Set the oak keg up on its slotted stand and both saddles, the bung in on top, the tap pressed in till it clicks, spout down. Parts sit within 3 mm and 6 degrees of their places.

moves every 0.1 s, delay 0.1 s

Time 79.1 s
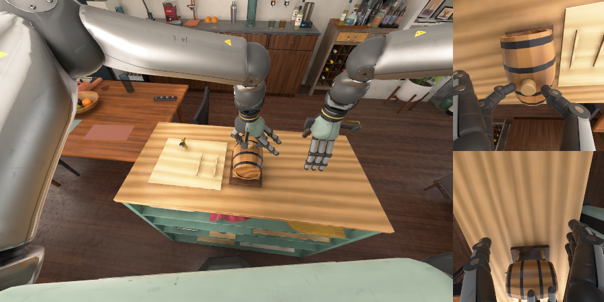C550 R574605342500600500489500401126t500425645i523574647m500574647r477574647e613501285 L522604348513598514406508532042t500530644i523401633m500471646r477399631e445513311

hold
hold
Lt500502502i500497498m500498501r500501501
Lt500513504i500504503m500487503r500507506
Lt500526504i500513508m500471503r500517512
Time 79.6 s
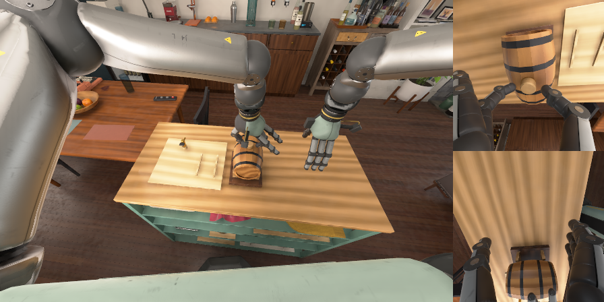C550 R574605342500600500488500401126t500425645i523574647m500574647r477574647e613501285 L522604348513598514406508532047t500533646i523401633m500468648r477399630e445512311

Lt500536501i500521513m500465501r500524515
Lt500534498i500521511m500467497r500522512
Lm500479496
Lr500507503
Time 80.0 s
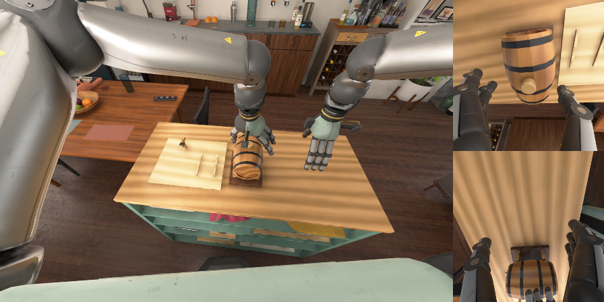C550 R574605342500600500489500401126t500425645i523574647m500574647r477574647e613501285 L522604348513598514406508532120t500568647i523423645m500430648r477423645e445512311

Lt500508497
hold
Ri500502499r500502499 Lm500499500
Ri500509496r500509496 Lt500502499
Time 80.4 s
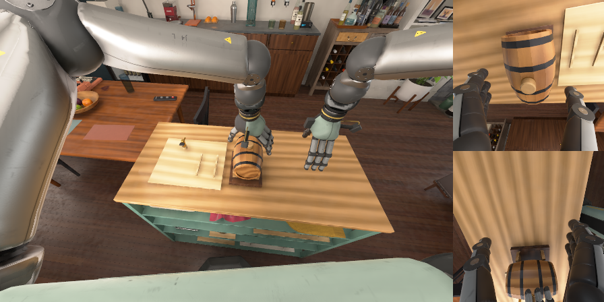C550 R574605342500600500489500401126t500425645i523574647m500574647r477574647e613501285 L522604348513598514406508532126t500575645i523426646m500426646r477426646e445512311

Ri500517491r500517491 Lt500501500
Ri500517491r500517491
Ri500521486r500521486
Ri500515489r500515489
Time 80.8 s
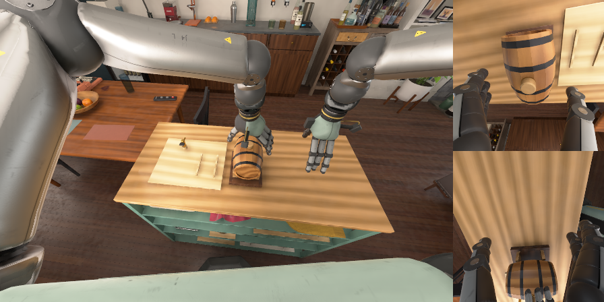C550 R574605342500600500489500401126t500425645i523592637m500574647r477592637e613501285 L522604348513598514406508532126t500576645i523426646m500426646r477426646e445512311

hold
Rr500505496
hold
R509504495502496500500t500504500m500497500 L493490497
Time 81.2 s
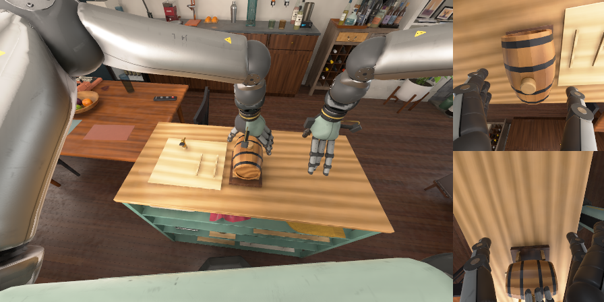C550 R574605342500600500489500401126t500424645i523602629m500574647r477603629e613501285 L522604348513598514406508532126t500576645i523426646m500426646r477426646e445512311

R527514488505489498500t500507500m500493500 L481475494501498500500
R540521482508485497500t500510500m500490500 L468470491501497499500
R544523480509484497500t500511500m500489500 L456478490501496499500
R544523481509484497500t500510500m500489500e538533463 L447488492501496499500e451493489
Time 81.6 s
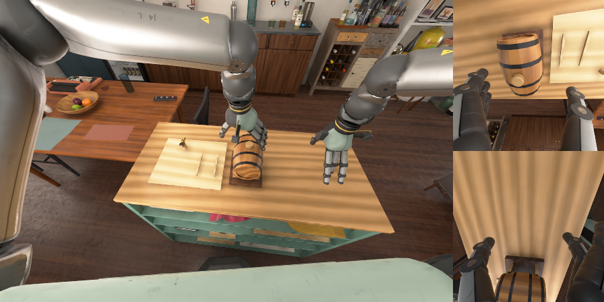C550 R587612337502600508505508400116t500432645i523602629m500565647r477603629e621505278 L512595346514598516405508529126t500576645i523426646m500426646r477426646e436508308

R543523483508484496500t500508500m500489500 L445493494501496499500e450495487
R534519486507485497500t500506499m500489499 L451495496500496499500e457499487
R521511491506489498500t500505499m500489499 L462497496500496500500
R512505494506492498500t500506500m500489500e515536477 L470498496500497500500
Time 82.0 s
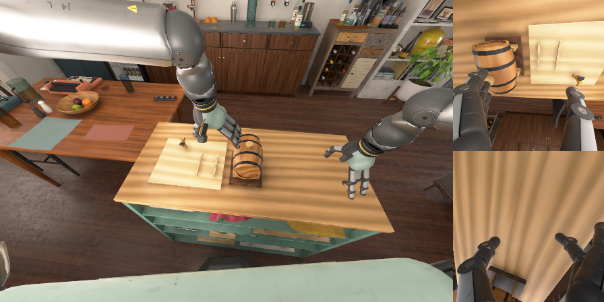C550 R604622331502598521530519406091t500442645i523602629m500551646r477603629e639525258 L489592344514597519403509523126t500576645i523426646m500426646r477426646e412506302

R510504495505492499500t500507500m500489500e512531478 L472498497500498500500
R505503498506490500500t500509500m500488501e505510482 L465498496501497499500
R498499501508487500500t500509500m500488500e500485483 L454498494501496499500
R487492504510485501500t500509500m500489500 L445498494501496499500
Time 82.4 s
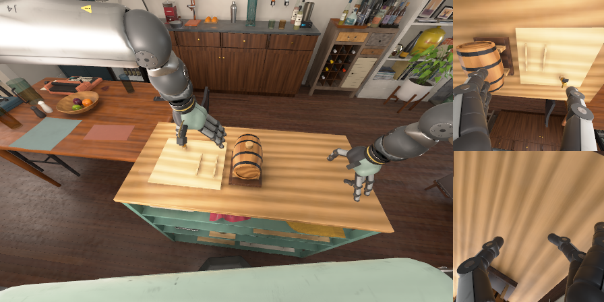C550 R605624331498595530544528415070t500450645i523602629m500538647r477603629e641530248 L473592343514597520402510519126t500576645i523426646m500426646r477426646e397507295

R476486509511485503500t500509500m500495500 L444498494501496499500
R468483514511485504500t500509500m500496500 L445499494501495499500
R464481517510486505500t500509500 L447499495501495499500e463511468
R462480519510485506500t500509500m500498500 L446500495501495499500e466511466
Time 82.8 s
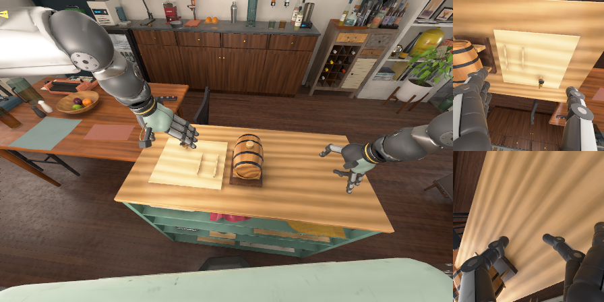C550 R593617337485589542560543432055t500459645i523602629m500531647r477603629e643529247 L450591341514596523401512512126t500576645i523426646m500426647r477426646e380512283

R461480518511485505500t500502500 L447500494501496499500
R460479518511485505500t500508499i500498502m500486497r500498502 L447500494501496500500
R461479517511486505500t500502500i500501500m500499500r500499500 L446501494501495500500
R460480518511486504500t500505500e497580523 L446501495501495499500
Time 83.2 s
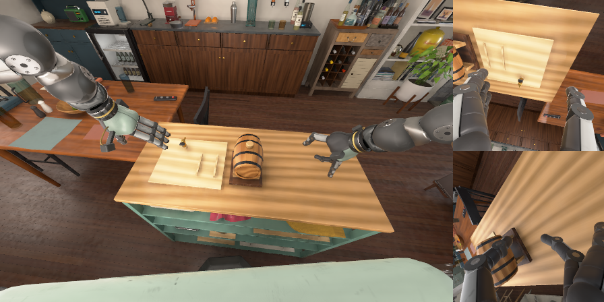C550 R576608346468580551569556454041t500465645i523602630m500524645r477602630e644543250 L427592339514596526401513506126t500576645i523426646m500426646r477426646e366520267

R458481518511486503500t500503500 L448502495501495499500
R455481518511485501500e482558540 L463502496
R454482517511485500500r500502498e479540541 L483501498
R452481517511486499500m500501500e476533543
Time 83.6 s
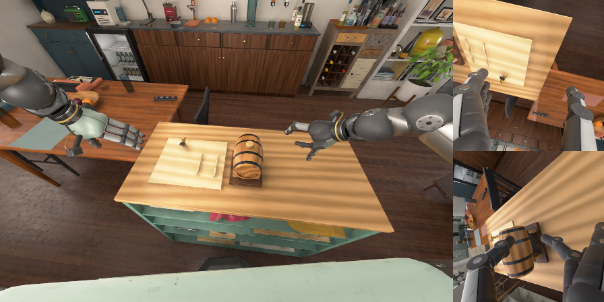C550 R557600354454571554575563480044t500468645i523603629m500529647r477598633e639570265 L411592338514595527401514501126t500576645i523426646m500426647r477426646e360527258

R453483516510487498500r500502498e473524545 L501499499
R452484514511488496500e473513544
R451484513511489495500r500502498e474505542
R450485511511489494500e472498542
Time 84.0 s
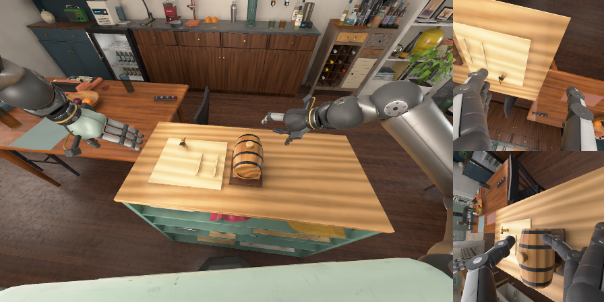C550 R538594360448566555579561502044t500468645i523603629m500530647r477596635e630577279 L411593338514595527401514501126t500576645i523426646m500426647r477426646e360527258

R449487511511490493500r500504497e470492542
R449489510511491492500e470487540
R448492508512492491500e464491539
R448497506512494490500r500504496
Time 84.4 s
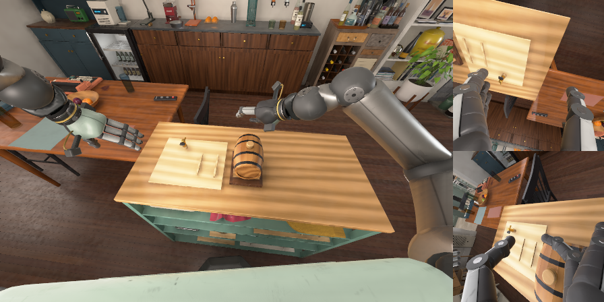C550 R513588366448562558585547526044t500468645i523603629m500530647r477599633e614573301 L411592338514595527401514501126t500576645i523426646m500426647r477426646e360527258

R447503504513496490500r500504496
R447508501514498491500
R449514498514500491500
R453520495514502491500
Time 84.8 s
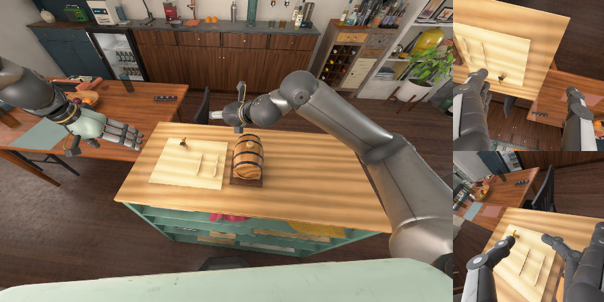C550 R490592368454557568589527537044t500468645i523603629m500530647r477599633e593575314 L411592338514595527401514501126t500576645i523426646m500426647r477426646e361527258

R454527493514504492500
R457532490514507493500
R460536487514508493500
R462539486514509494500
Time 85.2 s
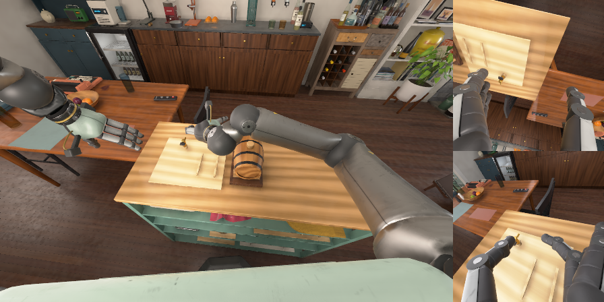C550 R470605365467546582594508533044t500468645i523603629m500530647r477599633e574580318 L411592338514595527401514501126t500576645i523426646m500426647r477426646e361527258

R464539488514509494500
R467541493513508494500
R471544501510507495500
R480540509507504497500
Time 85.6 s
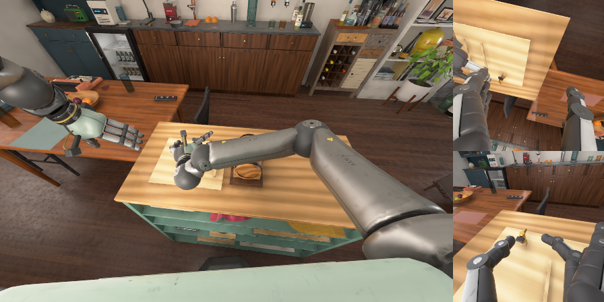C550 R458620363479533592597496523044t500468645i523603629m500530647r477599633e555573322 L411592338514595527401514501126t500576645i523426646m500426647r477426646e361527258

R489531514503502499500
R497519512
R500509504
hold
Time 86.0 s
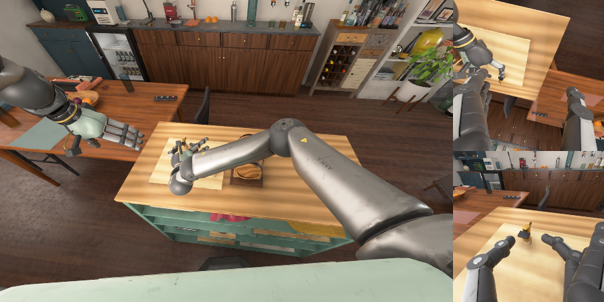C550 R453632368483529594598493520044t500468645i523603629m500530647r477599633e539570320 L412592338514595527401514501126t500576645i523426646m500426647r477426646e361526258

hold
hold
R501499499
hold
